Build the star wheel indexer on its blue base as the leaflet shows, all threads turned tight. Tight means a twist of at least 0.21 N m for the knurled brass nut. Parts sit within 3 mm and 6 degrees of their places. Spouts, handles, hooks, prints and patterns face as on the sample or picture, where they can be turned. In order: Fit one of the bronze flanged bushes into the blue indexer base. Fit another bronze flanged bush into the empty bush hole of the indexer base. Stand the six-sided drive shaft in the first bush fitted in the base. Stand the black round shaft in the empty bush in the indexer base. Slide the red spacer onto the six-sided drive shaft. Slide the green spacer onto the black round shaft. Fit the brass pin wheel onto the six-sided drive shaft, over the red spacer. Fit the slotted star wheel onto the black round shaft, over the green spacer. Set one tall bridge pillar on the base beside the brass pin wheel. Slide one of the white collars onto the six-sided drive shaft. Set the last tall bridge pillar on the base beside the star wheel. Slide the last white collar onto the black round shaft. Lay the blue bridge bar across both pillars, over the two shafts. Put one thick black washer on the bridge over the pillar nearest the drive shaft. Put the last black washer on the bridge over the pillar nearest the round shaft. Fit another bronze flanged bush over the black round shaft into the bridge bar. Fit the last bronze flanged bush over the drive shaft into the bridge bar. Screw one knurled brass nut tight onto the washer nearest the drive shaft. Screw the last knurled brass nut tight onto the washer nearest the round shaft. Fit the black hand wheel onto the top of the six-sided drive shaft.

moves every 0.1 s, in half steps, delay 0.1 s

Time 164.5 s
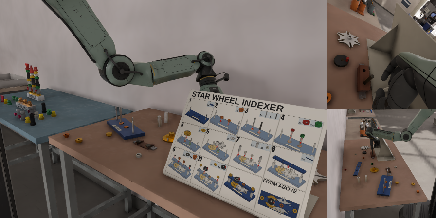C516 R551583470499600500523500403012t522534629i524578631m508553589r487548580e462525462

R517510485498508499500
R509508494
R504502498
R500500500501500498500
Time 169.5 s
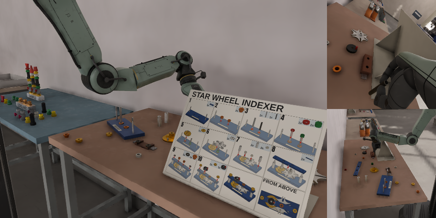C516 R531581486501600499548499412000t522541628i525567631m508554576r487551568e443533460

R415494564501468503500
R415496564499468502500
R415496564500470500500
R415496564502470501500
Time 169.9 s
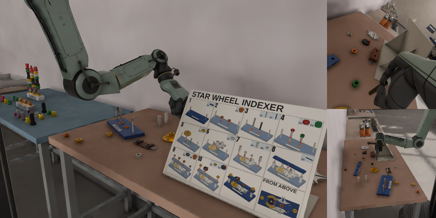C516 R514580498501600499565498424000t522541628i525567631m508554576r487551567e434536458

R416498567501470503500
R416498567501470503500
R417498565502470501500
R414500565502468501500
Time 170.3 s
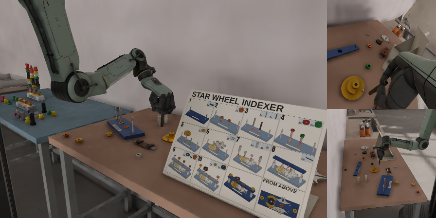C516 R496580513501600499581498441000t522541628i525567631m508554576r487551568e425538456

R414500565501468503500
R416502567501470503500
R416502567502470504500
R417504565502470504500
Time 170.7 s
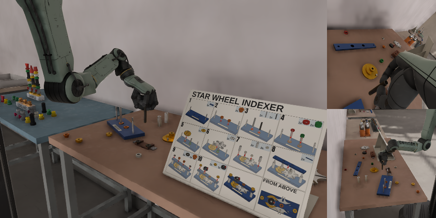C516 R477580527501600499592498461000t522541628i525567631m508554576r487551568e420539455

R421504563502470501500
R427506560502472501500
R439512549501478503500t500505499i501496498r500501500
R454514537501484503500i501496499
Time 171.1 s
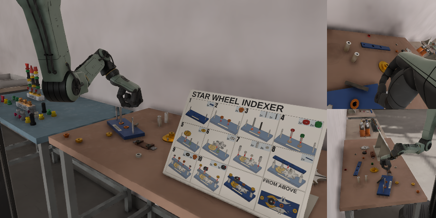C516 R460581540501600499598499482000t523546626i526562628m508554576r487551567e417538457

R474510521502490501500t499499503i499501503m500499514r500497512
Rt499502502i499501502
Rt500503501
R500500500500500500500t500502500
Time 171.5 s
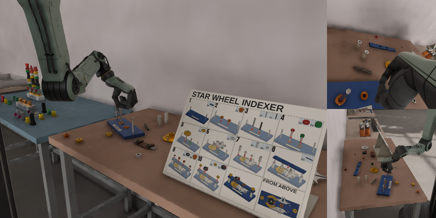C516 R455582543501600500599499488000t522546629i525563631m508552588r487548578e416538458

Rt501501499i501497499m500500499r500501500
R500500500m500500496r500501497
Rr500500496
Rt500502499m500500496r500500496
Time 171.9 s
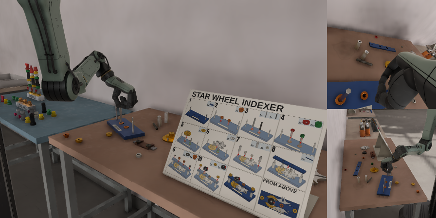C516 R455582543501600499599499488000t522547629i526562631m508553587r487549577e416538458

Ri500498499m500500497r500501497
Rt500502499
R503496502503498499500t500499499i499502499m500499500r500500501
R509492504506496499500t500493500i499509500m500500503r500499504
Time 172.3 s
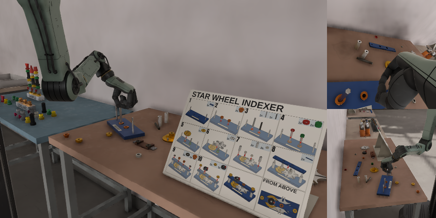C516 R455582543501600500599499489000t522546628i525563631m508553583r487549574e416538458

R521490504512492500500t500488502i498515500m500500506r500499505
R534490506517488499500t500490500i498513500m500499504r500499504
R554496509523486498500t500494500m500500503r500500502
R569504512526484500500
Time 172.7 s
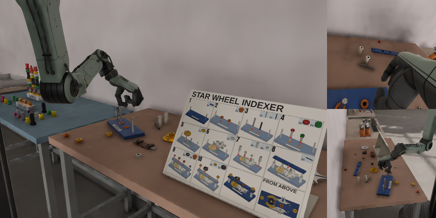C516 R461580545501600510600499495009t522536629i523577630m508552589r487548579e416539454

R582516511528482501500
R589530510529482500500
R586546511531482501500
R577558510529482503500
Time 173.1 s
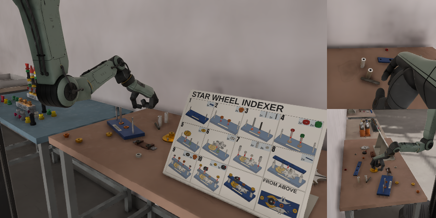C516 R479585549497596529600501509012t522535629i523578630m508552589r487548580e417540447

R565564507525484502500
R549566506523488501500
R533560505519490500500
R522552503513492502500
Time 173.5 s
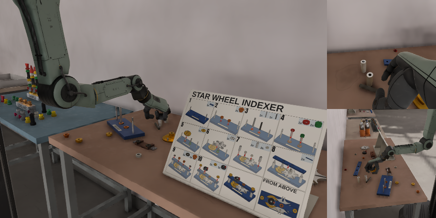C516 R491599551490589545598501521012t522534629i523578630m508552589r487548580e419540445

R513536502509496501500
R507522500506498502500
R503510499503500499500
hold
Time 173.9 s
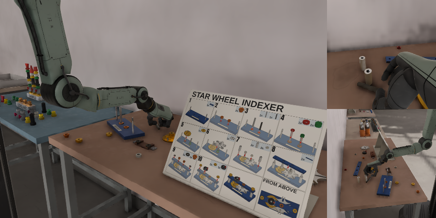C516 R494605552487586550597500524012t522534629i523578630m508552589r487548580e421540446

hold
hold
R496508502500498500500
R495516504
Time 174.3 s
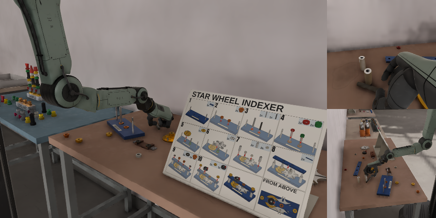C516 R494606552488586550597500524012t522534629i523578630m508552589r487548580e421540446

R495522504500498500500
R497522501
R500518500
R500514500
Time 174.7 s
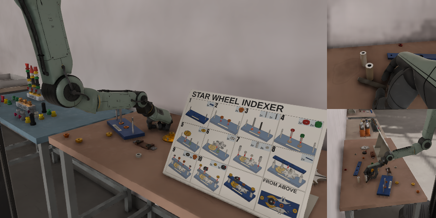C516 R493610553487586550597500526012t522534629i523578630m508552589r487548580e421540447

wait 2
R500502500
hold
Rt499501500i500499500
Rt500505500i501495500
hold
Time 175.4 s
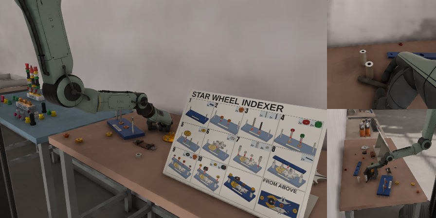C516 R493611553487586550597500526011t523535628i523578630m508552589r487548580e422539448

Ri501495500
Ri500495500
Ri500495500
Rt499501500i500495500
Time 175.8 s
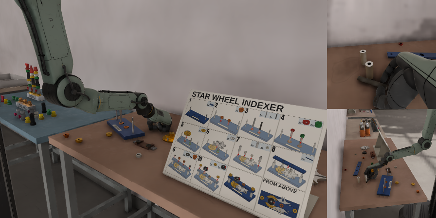C516 R493611553487586550597500526003t523540628i524572630m508552589r487548580e422539448

Rt499503500i500495500
Rt499504500i500495500
Rt499501500i500499499
Rt500504498i501496497m500500497r500500498
